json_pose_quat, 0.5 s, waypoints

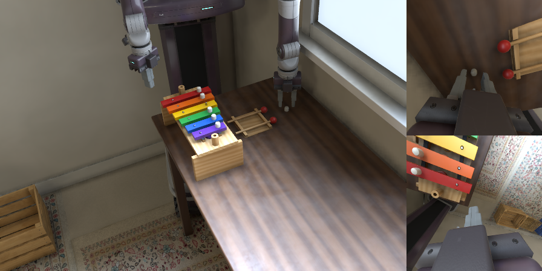R 357 -169 935, 1 0 -100, 71 -70 0, 0. L 351 310 759, 0 0 -100, -25 -97 0, 36. Base. Camera 1608 -56 1743, -76 3 -65, 12 99 -10
{"right": {"position": [0.357, -0.169, 0.935], "rotation": [0.001, -0.922, -0.388, -0.004], "gripper": 0.000}, "left": {"position": [0.351, 0.310, 0.759], "rotation": [0.001, -0.992, 0.126, 0.000], "gripper": 0.036}, "base": [0.000, 0.000, 0.000]}

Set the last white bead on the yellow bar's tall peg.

{"left": {"position": [0.351, 0.312, 0.736]}}
